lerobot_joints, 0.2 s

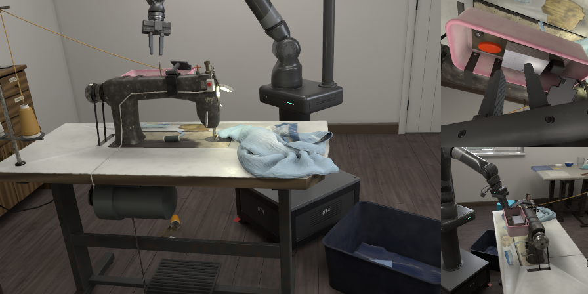R joints 30 26 28 84 5 59 94, 696 -53 1078, 26 25 -93, -95 24 -20, 28. Camera 1396 1532 1321, -48 -79 -37, -83 55 -8
{"j1.pos": 30.3, "j2.pos": 25.7, "j3.pos": 27.9, "j4.pos": 83.9, "j5.pos": 5.1, "j6.pos": 59.5, "j7.pos": 94.3, "grip.pos": 25}

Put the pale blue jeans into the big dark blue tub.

{"j1.pos": 33.2, "j2.pos": 18.1, "j3.pos": 32.0, "j4.pos": 93.3, "j5.pos": 6.0, "j6.pos": 58.5, "j7.pos": 81.1, "grip.pos": 34}
